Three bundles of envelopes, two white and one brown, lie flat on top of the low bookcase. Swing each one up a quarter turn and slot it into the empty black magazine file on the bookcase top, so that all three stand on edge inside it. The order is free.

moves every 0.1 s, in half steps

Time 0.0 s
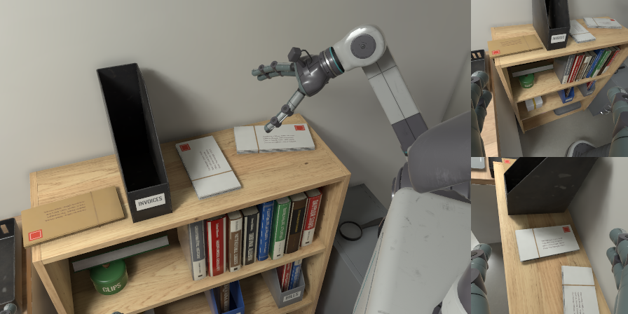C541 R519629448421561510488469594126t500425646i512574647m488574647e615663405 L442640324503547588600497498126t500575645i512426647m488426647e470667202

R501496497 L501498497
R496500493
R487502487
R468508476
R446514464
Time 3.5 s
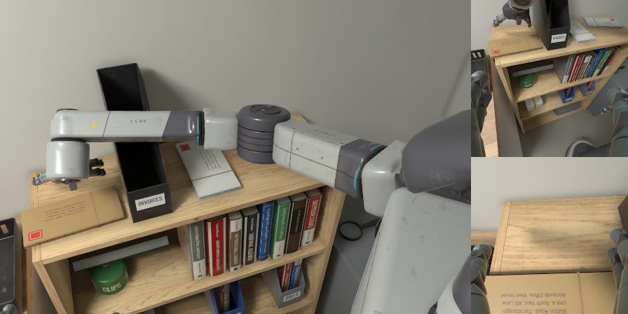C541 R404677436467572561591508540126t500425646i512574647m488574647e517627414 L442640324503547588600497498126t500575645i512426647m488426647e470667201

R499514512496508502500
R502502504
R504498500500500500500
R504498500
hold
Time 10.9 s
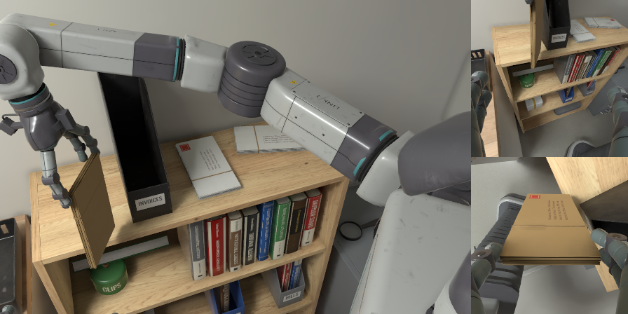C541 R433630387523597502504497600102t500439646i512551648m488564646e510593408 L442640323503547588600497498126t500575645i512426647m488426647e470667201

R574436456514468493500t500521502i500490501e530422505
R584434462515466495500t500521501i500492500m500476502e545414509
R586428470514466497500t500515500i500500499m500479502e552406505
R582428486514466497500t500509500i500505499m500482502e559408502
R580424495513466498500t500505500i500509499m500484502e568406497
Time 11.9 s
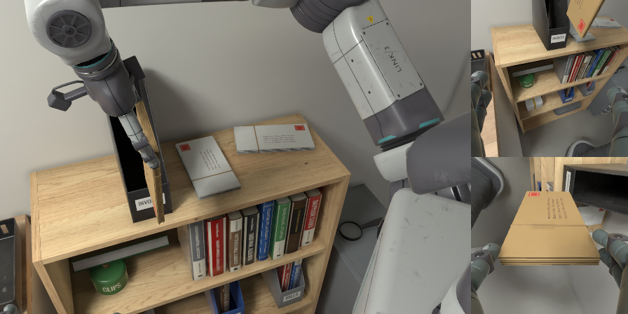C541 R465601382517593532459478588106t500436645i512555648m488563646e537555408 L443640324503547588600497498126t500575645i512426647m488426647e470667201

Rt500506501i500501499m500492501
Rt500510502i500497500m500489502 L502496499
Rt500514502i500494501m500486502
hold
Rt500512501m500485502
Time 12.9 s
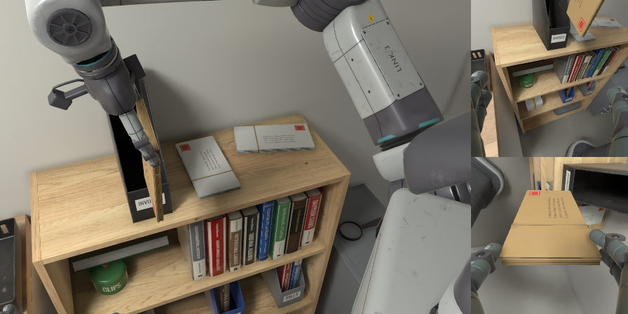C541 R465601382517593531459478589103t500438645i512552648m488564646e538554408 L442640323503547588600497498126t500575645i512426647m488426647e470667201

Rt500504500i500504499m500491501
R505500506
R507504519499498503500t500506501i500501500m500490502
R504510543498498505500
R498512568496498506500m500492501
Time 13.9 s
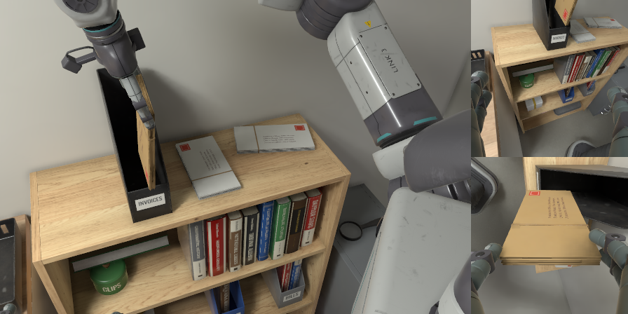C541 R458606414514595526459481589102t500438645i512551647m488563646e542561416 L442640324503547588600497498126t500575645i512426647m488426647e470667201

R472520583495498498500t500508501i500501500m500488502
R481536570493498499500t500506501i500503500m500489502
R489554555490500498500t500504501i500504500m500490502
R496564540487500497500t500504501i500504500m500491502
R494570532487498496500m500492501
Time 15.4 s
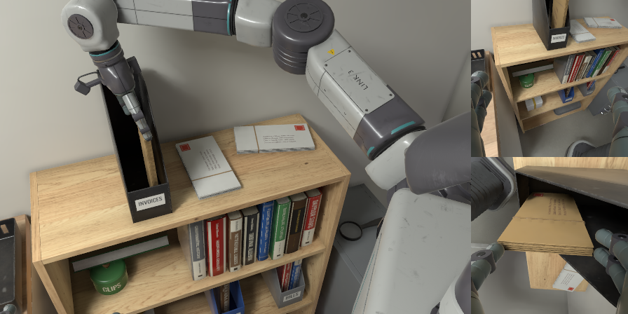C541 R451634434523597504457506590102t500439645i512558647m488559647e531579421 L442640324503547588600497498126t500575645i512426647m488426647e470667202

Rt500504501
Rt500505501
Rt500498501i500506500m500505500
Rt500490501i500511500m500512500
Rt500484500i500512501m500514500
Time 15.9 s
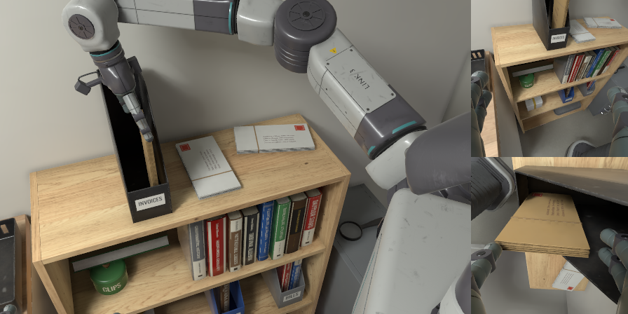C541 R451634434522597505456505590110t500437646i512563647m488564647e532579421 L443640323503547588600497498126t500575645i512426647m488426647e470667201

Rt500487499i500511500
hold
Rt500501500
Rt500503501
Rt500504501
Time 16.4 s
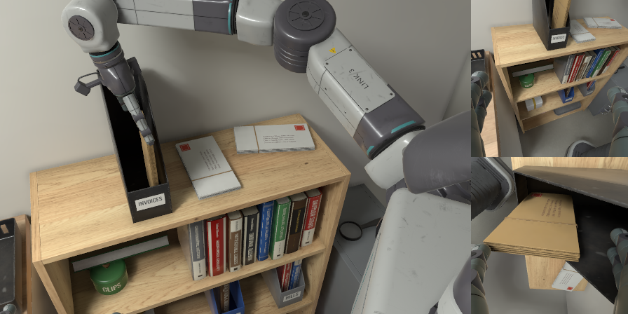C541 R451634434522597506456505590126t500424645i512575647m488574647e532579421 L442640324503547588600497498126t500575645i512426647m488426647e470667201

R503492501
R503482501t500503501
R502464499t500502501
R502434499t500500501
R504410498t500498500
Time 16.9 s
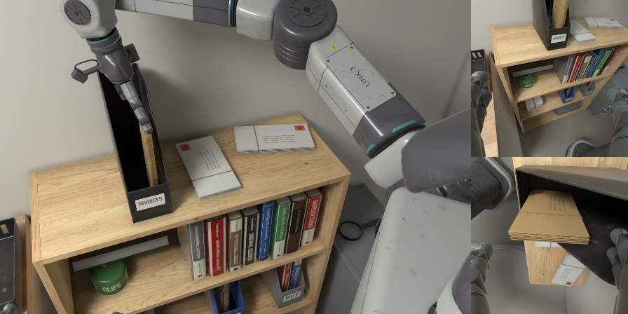C541 R451627434522597506457504590126t500427646i512575647m488574647e532576420 L442640324503547588600497498126t500575645i512426647m488426647e470667201

R504396498
R518406500500508504500
R554448509497526517500
R589494518496544527500
R606530523496554531500e656526574
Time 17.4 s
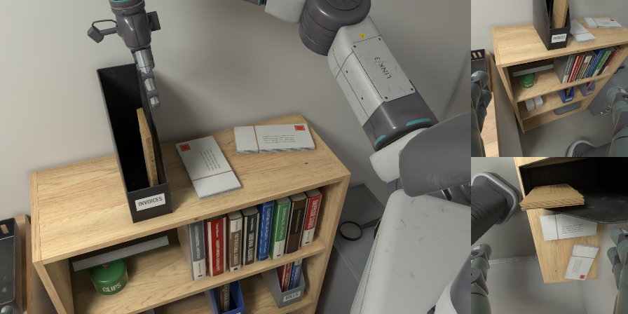C541 R462612436510599502476501597126t500425646i512575647m488574647e545572425 L442640323503547588600497498126t500575645i512426647m488426647e470667201

R600554521498556532500e651544561
R587572517499556534500e645562548
R572586509503554532500
R560594504506554530500
R551596499510554529500
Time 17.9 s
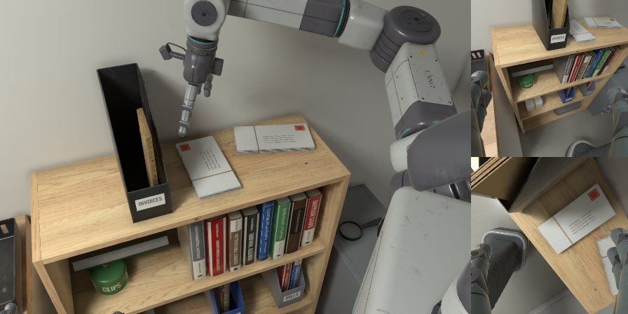C541 R481633440482598507525498597126t500425646i512575647m488574647e582588436 L443640324503547588600497498126t500575645i512426647m488426647e470667201

R547600499513554530500
R544606498514556529500
R538604495518554527500
R531604491521554523500
R526608489524556521500
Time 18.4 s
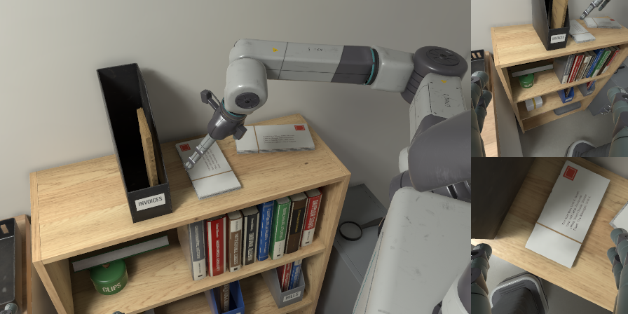C541 R490658441469590531565496576126t500425646i512575647m488574647e600607434 L443640324503547588600497498126t500575645i512426647m488426647e470667201

R521604487523552520500
R514592488522546518500
R513574489520538513500e449490514 Le499500498
R509550491514528506500
R505530493507516505500
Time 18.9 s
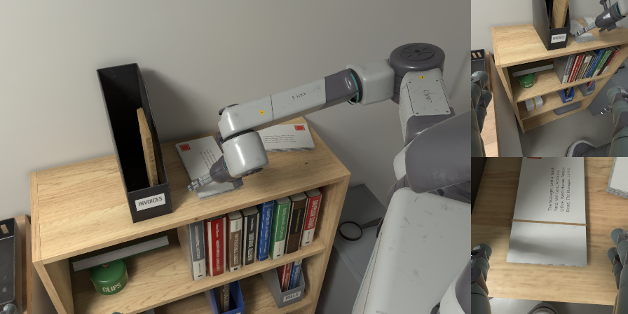C541 R494680439475579557589495546126t500425646i512575647m488574647e593606437 L442640324503547588600497498126t500575645i512426647m488426647e470667201

R504508498504508503500
R504500498
hold
hold
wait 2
R498496496
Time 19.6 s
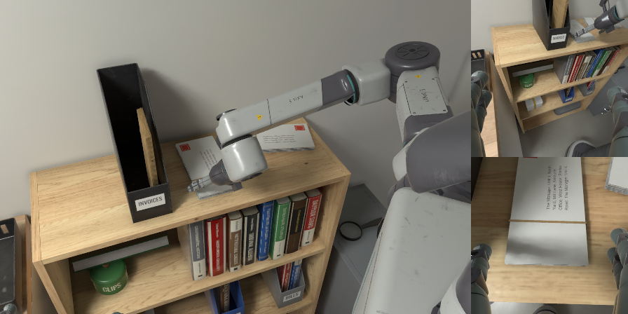C541 R494682439476577559590495543126t500425646i512575647m488574647e590606437 L442640324503547588600497498126t500575645i512426647m488426647e470667201

hold
hold
hold
R501524493497500499500t500504500i500495500m500495500
R501546488t500510500i500489500m500490500
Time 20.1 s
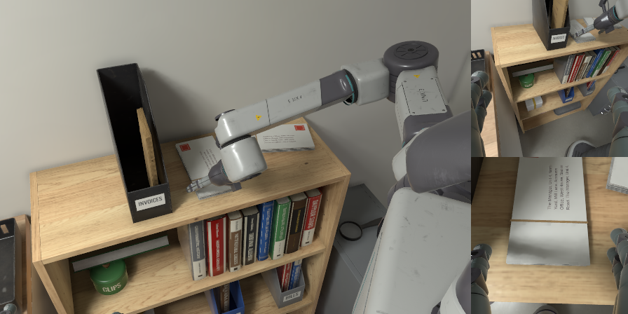C541 R493684439477578558590495543126t500426646i512573647m488573647e589606437 L443640324503547588600497498126t500575645i512426647m488426647e470667201

R502540490497498499500t500511500i500489500m500488500
R500516496t500510499i500490499m500490499
R504504498t500507500i500497500m500501500
R504504498t500503500i500496500
Rt500502502i500496501m500492502
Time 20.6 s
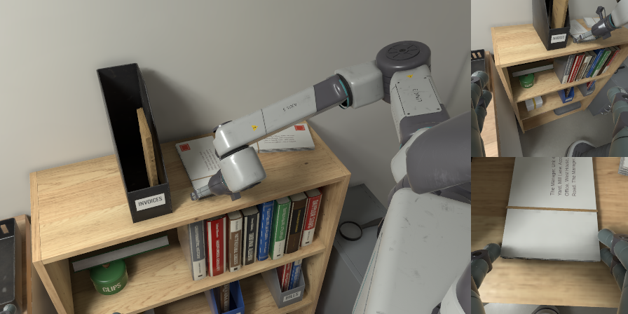C541 R493689438476578557590495544109t500436645i512561647m488565646e587606438 L442640324503547588600497498126t500575645i512426647m488426647e470667201

Rt500516503i500484501m500479502
Rt500532502i500474501m500468502
Rt500537500i500474500m500467501
R502504499t500537499i500473499m500468500
R502498499t500534499i500474499m500469500
R504490498497500499500t500531500i500476499m500471501
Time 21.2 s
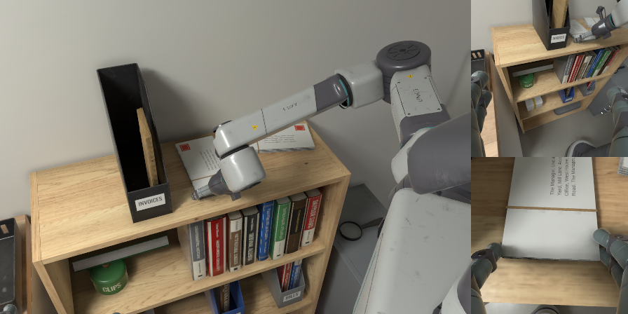C541 R493689438477579557590495544104t500438646i512556648m488562646e587606438 L442640324503547588600497498126t500575645i512426647m488426647e470667201

R502468499492500497500t500527501i500479500m500474501
R502442499487500496500t500523501i500482500m500477501
R503416501480500492500t500520501i500485500m500480501
R501396502477500489500t500517502i500487501m500482502
R498386505471500488500t500515502i500490500m500485502
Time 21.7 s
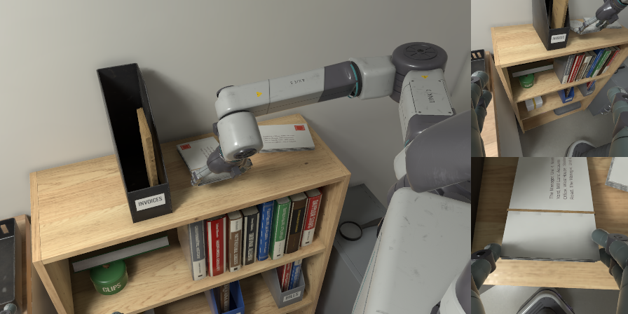C541 R493673438481587546590496544101t500438646i512549648m488563646e593606436 L443640324503547588600497498126t500575645i512426647m488426647e470667201

R496386506466500486500t500510502i500501500m500485502
R495390512460500482500t500505501m500486502
R494394514454500480500t500503501i500507500m500488502
R494404514450500480500t500502500i500506499m500490501
R493416513449498479500t500501500i500505499m500492501
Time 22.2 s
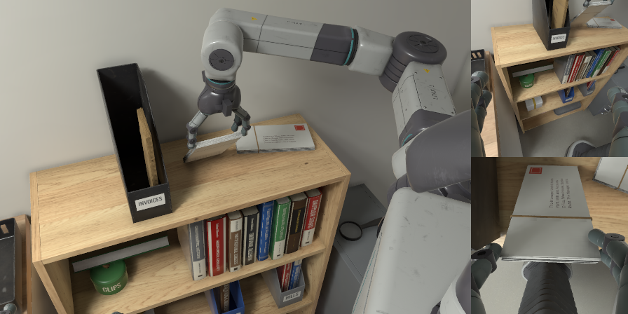C541 R492647440495599510589499545104t500437646i512551648m488563646e588600437 L442640324503547588600497498126t500575645i512426647m488426647e470667201

R491430500455492478500t500501500i500504499m500493501
R490440485463484480500t500501500m500494501
R487446460478470482500i500503500m500495501e438466497
R483450439490458485500t500503501i500501500
R480450420500448487500t500506501i500499500m500494501
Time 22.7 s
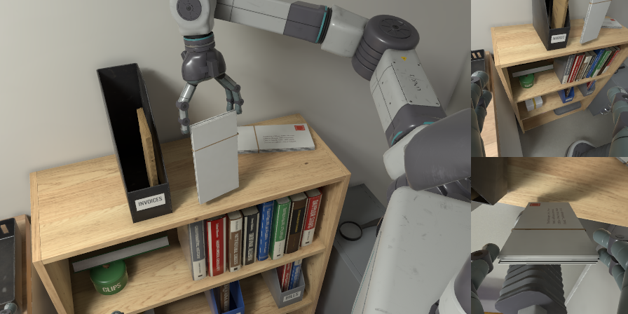C541 R490633436513598484581499559107t500434645i512556647m488562646e573592437 L442640324503547588600497498126t500575645i512426647m488426647e470667201

R479454414505444488500t500510502i500496500m500492501
R478454411507442492500t500513502i500493501m500489502e440454483
R479454410507442492500e445434474
R479450410507440492500i500495500m500486501e448418463
R479452414510442493500t500508501i500498500m500486502e448422459
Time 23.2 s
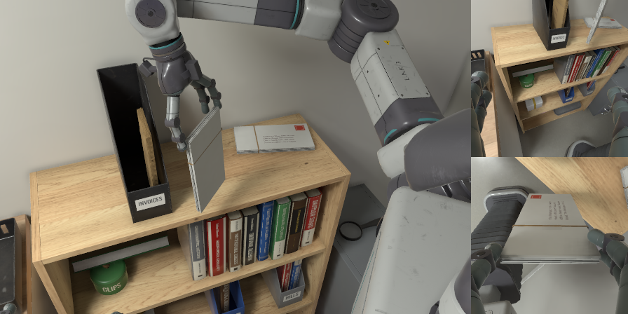C541 R484620413527596501536489593101t500438646i512549648m488563646e559578432 L442640324503547588600497498126t500575645i512426647m488426647e470666201

R475450414509442496500t500506501i500501500m500487502e447426453
R471448416509442496500t500505501i500503500m500489502e450430449
R469450420510442497500t500504500i500504499m500490501e451432442
R463452422510440497500t500503500i500504499m500491501e453436437
R463458431508446498500m500492501e456452444
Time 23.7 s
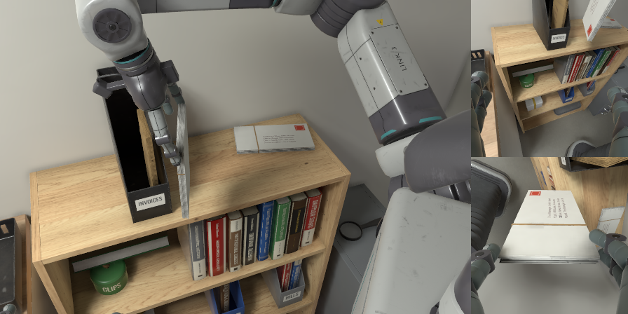C541 R475608392524594524484480597104t500435645i512552647m488562646e546560418 L442640324503547588600497498126t500575645i512426647m488426647e470667201

R467466443506456499500t500503501i500502500e464460451
R475474463505470502500i500502500e479468462
R485482479504480503500e487474470
R496492491503490501500m500494501e494488483
hold
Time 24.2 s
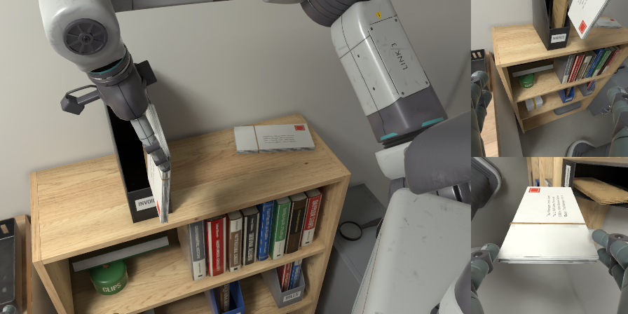C541 R469603383517593533460476588106t500434645i512554647m488561646e541552409 L442640323503547588600497498126t500575645i512426647m488426647e470666201

R503498501
hold
Rt500505501
Ri500499500m500493501
hold
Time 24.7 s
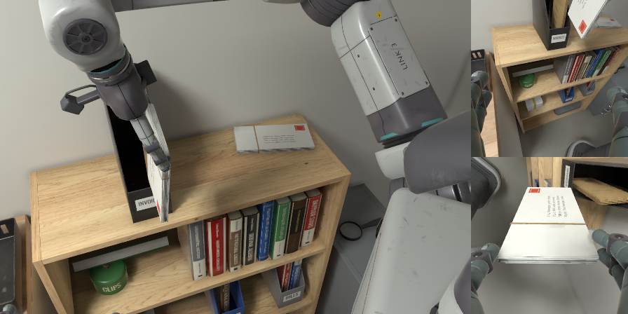C541 R468603383517593534460476588106t500435645i512554647m488561646e541552409 L442640323503547588600497498126t500575645i512426647m488426647e470667201

R505498502
hold
hold
hold
R494496505498498501500
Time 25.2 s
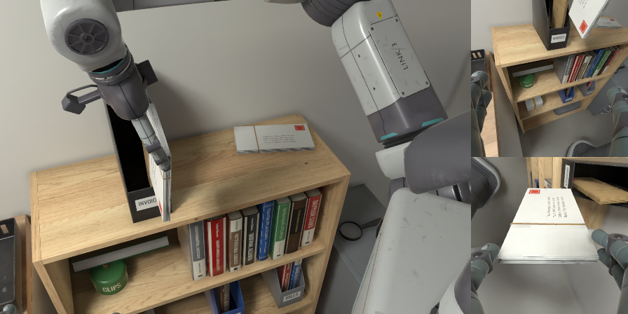C541 R469603383517593534460476588106t500435645i512554647m488561646e542553409 L442640324503547588600497498126t500575645i512426647m488426647e470667201

R484498517497498504500t500504501i500501500
R469500536494498505500m500494501
R459500556494498505500
R457502575493500504500
R463504586t500505501i500499500m500493501
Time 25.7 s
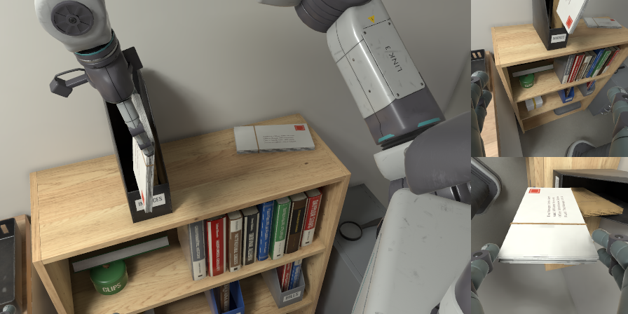C541 R460603394514595529459479589106t500434645i512554647m488561646e540556411 L442640323503547588600497498126t500575645i512426647m488426647e470667201

R463506592496500500500e486518507
R467504590e481516503
R468508588497498499500e479520502
R471516581496498497500e474524502
R479532569492500497500
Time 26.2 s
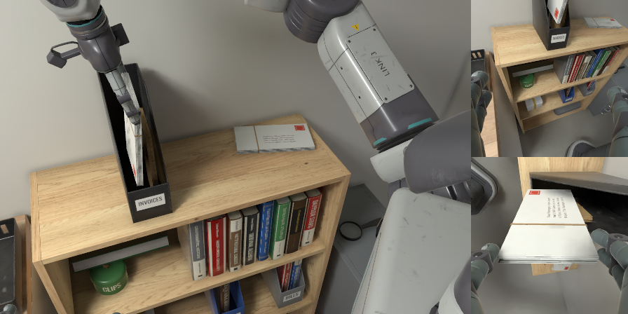C541 R451607418515596525458483589106t500435645i512554647m488561646e535562413 L442640324503547588600497498126t500575645i512426647m488426647e470667201

R487546554492500497500t500504501i500501500
R494558541489500496500
R497564535489498496500m500494501
R499564530487498497500
R497562526489500496500t500505501m500493501
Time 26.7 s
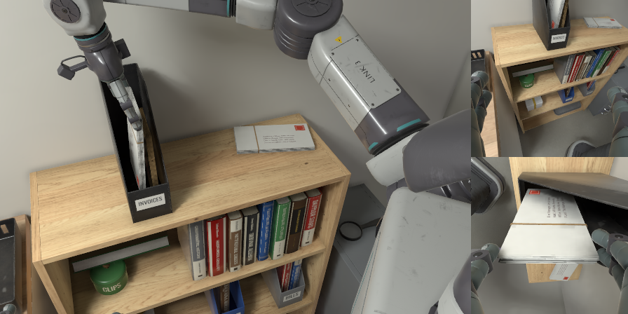C541 R448622429518597515457494590106t500434645i512554647m488562646e532571417 L442640324503547588600497498126t500575645i512426647m488426647e470666201

R498560523489500496500i500499500
R501556520491500496500
R503544514493500499500
R505534506
R511520504497500504500
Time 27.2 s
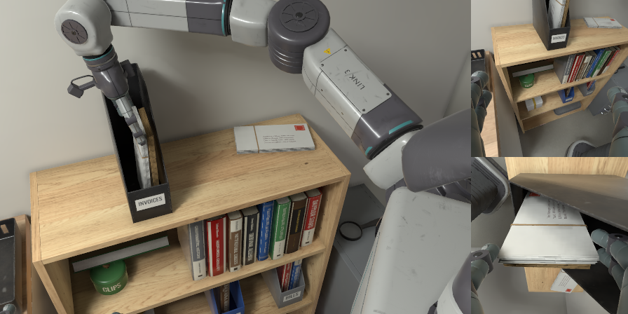C541 R447635434521597508457502590106t500435645i512554647m488561646e530579420 L442640324503547588600497498126t500575645i512426647m488426647e470666201

R514512502498500505500t500504501
R515502504496500506500i500501500
R513500503498500505500m500494501
hold
R502500499t500504501
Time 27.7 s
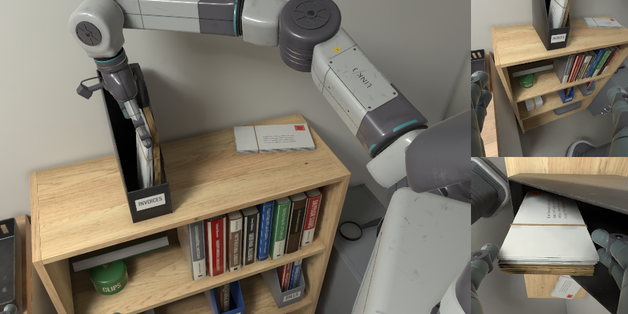C541 R450637434517598507457501590106t500434645i512554647m488561646e534579423 L443640324503547588600497498126t500575645i512426647m488426647e470666201

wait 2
Rm500495501
Rt500501500m500498500
Rt500499500m500501500
Rt500498500i500502500m500501500
Rt500498500i500503500m500502500
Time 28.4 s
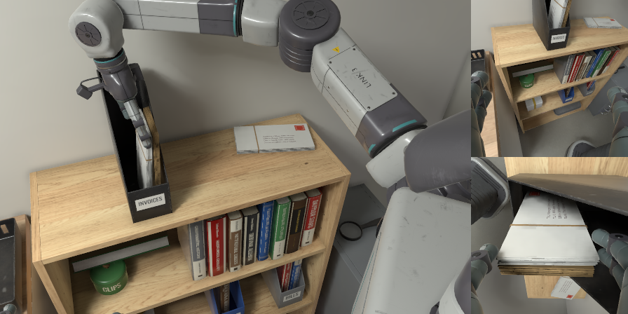C541 R450638434517598506457501590109t500433645i512555647m488563645e534579423 L442640324503547588600497498126t500575645i512426647m488426647e470666201

Rt500498500i500504500m500503500
Rt500496500i500508500m500505500
Rt500492500i500515500m500509501
Rt500494501i500515500m500509501
hold
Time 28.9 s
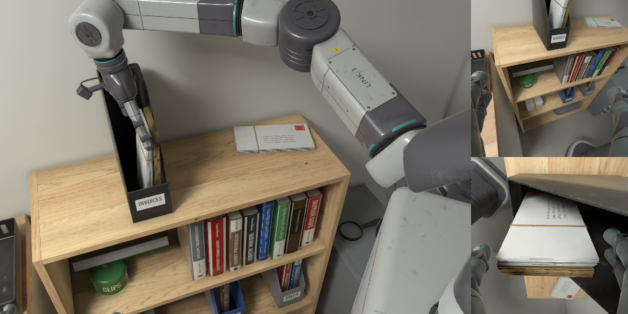C541 R450638434517598506457501590126t500424645i512570647m488573646e534579423 L442640324503547588600497498126t500575645i512426647m488426647e470666201

hold
Rt500501500
hold
hold
R504494498
R504486498
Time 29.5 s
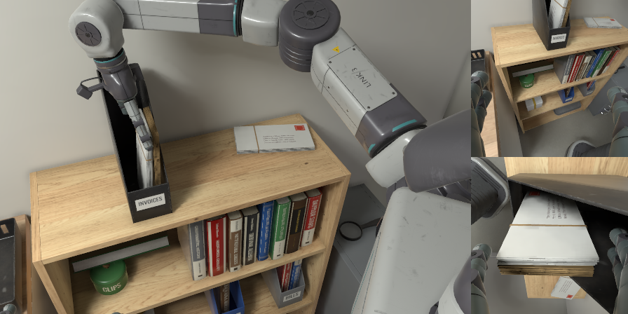C541 R450637434517598506457501590126t500425645i512574647m488575646e534579423 L442640324503547588600497498126t500575645i512426647m488426647e470666201

R504470498e493486490
R502444499
R501418497
R503398496
R508396498500504500500
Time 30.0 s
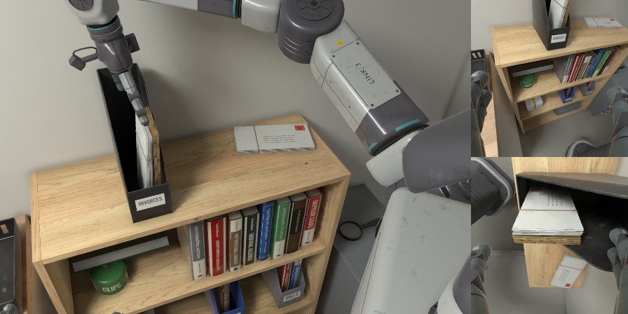C541 R450619435516598506458501591126t500425645i512574647m488575646e534573420 L442640324503547588600497498126t500575645i512426647m488426647e470667201

R533426508503524505500
R562460521506548513500
R585490531506564517500e601494546
R592508532504566518500e609506544
R591520530502566517500e606520541
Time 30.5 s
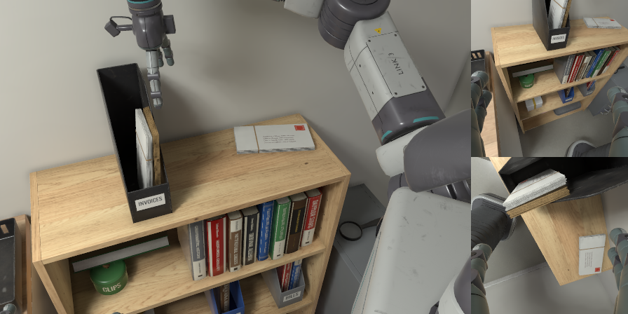C541 R467614441507600505503495600126t500425645i512574647m488575646e553570427 L443640324503547588600497498126t500575645i512426647m488426647e470666201

R589530529500566518500e608536537
R584532529498564519500
R583536528496566518500
R584536529495566516500e599578524
R584538529493566517500
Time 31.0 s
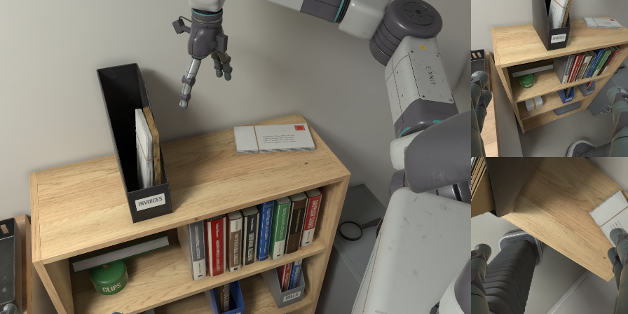C541 R486622448494600503553501585126t500425645i512574647m488575646e581584435 L442640324503547588600497498126t500575645i512426647m488426647e470667201

R585540531490566516500
R582542530490566516500
R581542531487566515500
R580542529486564516500
R580544529483564515500
